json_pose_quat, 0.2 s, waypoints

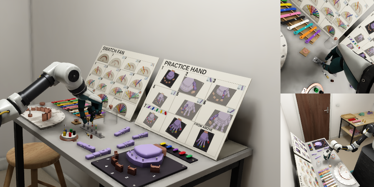R 533 -282 43, 0 0 -100, 100 7 0, 6, tips 15 32 124, 16 61 126, 7 44 74, -10 40 66, -21 39 59. Base. Camera -200 -1371 509, 65 71 -26, 75 -66 5
{"arm": {"position": [0.533, -0.282, 0.043], "rotation": [0.000, -0.682, -0.731, 0.000], "gripper": 0.006, "thumb": [0.015, 0.032, 0.124], "index": [0.016, 0.061, 0.126], "middle": [0.007, 0.044, 0.074], "ring": [-0.010, 0.040, 0.066], "little": [-0.021, 0.039, 0.059]}, "base": [0.000, 0.000, 0.000]}

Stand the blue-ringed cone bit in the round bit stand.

{"arm": {"position": [0.532, -0.282, 0.044], "thumb": [0.015, 0.033, 0.124], "index": [0.016, 0.062, 0.125]}}
